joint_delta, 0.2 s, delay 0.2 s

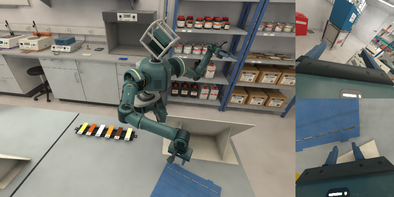R joints 88 44 -91 70 -83 86 94, 555 -289 36, -5 13 -99, -93 -36 0, 44. L joints 9 58 61 121 -89 79 14, 368 453 394, 96 -27 -7, -24 -93 27, 110. Torso joints 353. Base. Camera 799 -716 751, -63 53 -57, 63 77 2

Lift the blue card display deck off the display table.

R477500496498492475497500 B500500500
